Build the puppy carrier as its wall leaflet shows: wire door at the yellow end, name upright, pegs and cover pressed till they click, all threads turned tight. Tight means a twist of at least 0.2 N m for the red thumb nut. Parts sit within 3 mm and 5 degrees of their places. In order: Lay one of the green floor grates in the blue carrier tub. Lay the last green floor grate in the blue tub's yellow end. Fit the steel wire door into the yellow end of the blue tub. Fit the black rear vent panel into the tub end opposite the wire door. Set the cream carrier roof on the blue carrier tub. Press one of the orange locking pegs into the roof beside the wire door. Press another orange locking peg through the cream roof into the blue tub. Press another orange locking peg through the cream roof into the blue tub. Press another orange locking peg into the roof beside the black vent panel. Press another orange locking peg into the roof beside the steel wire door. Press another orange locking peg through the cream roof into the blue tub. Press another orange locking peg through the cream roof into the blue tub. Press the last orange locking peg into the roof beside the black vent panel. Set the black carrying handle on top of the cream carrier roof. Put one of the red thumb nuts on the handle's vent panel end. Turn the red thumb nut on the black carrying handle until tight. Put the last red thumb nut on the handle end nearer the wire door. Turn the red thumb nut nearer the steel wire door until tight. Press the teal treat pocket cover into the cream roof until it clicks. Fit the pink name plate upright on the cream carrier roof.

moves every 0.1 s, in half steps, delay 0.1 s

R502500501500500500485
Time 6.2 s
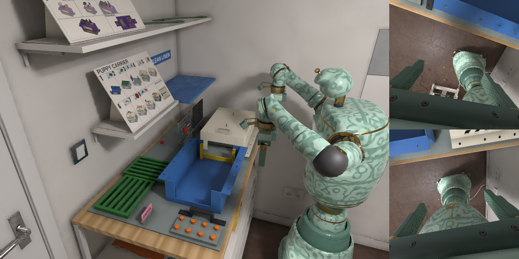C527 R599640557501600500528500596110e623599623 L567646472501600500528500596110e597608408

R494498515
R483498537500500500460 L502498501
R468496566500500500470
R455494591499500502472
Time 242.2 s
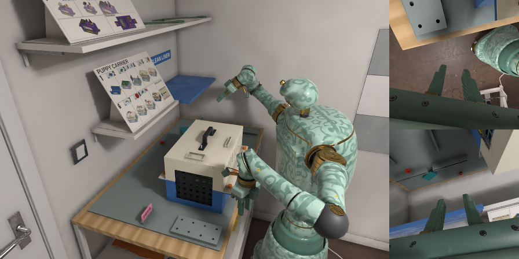C527 R532633600435573520464494407033e592630646 L545681435500600499574501567031e591639381

R496502499501500498500
R487508496501498496500e497494497
R475516493502496494500e495492496
R469522491502496492500e493486494
R463528491503496490500e490480491
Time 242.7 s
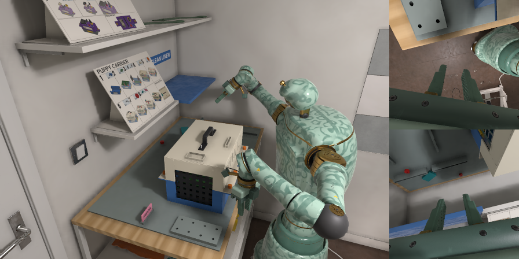C527 R528635599437575520466496406033e591628645 L545681435500600499574501567031e590639381

R460532493501498490500e494476492
R459536496500500492500e498476493
R464536502500500492500e498480493
R469532506498500493500e500482494
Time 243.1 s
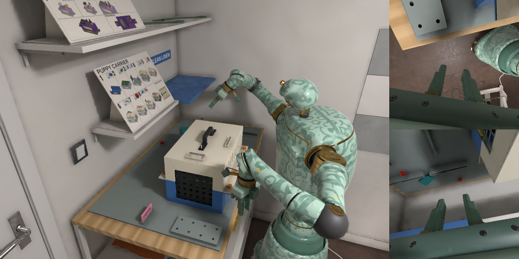C527 R519643598443579520466500406033e590623643 L545682435500600499574501567031e590639381

R475526507497502495500e502482494
R486520506499502498500e503488497
R493512504501502498500
hold
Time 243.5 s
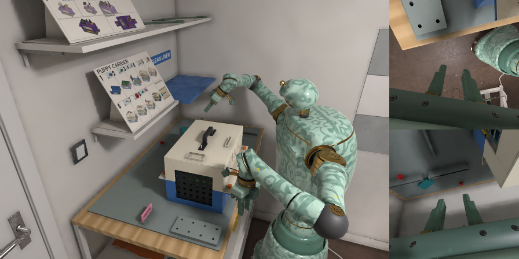C527 R514648599446582520465500406033e590620642 L545681435500600499574501567031e590639381

hold
R500502500
R495520503
R486542506
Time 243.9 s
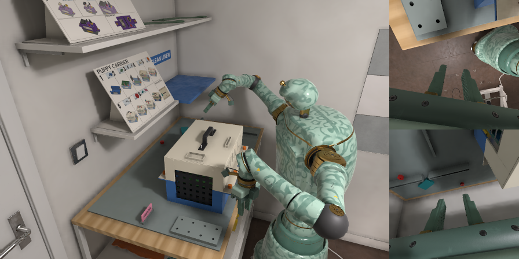C527 R514649600446582521465500407033e589621642 L545681435500600499574501567031e590639381

R471568512499500502500
R460588515500500506508
R454596516500500508500
R450590515502500509500
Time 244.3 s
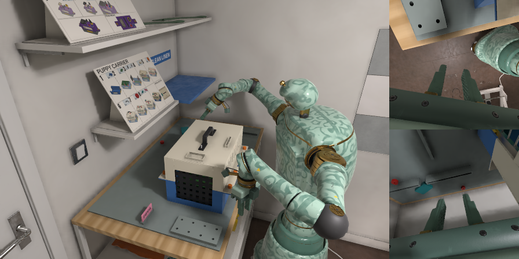C527 R507665602445581521465499407041e587628643 L545681435500600499574501567031e590639381

R446582513502500509500e477520493
R444572515502500507500
R438560519501500504500
R429552521
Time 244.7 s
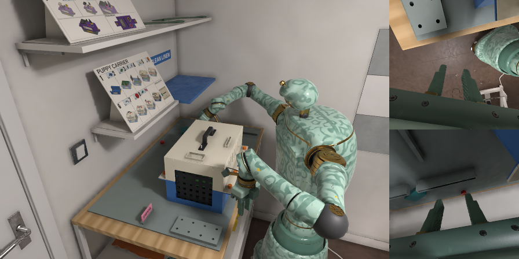C527 R495683606441578522464499407041e581632641 L545681435500600499574501567031e590639381

R420542523
R415534521499500498500
R412528522
R410526522499500498500
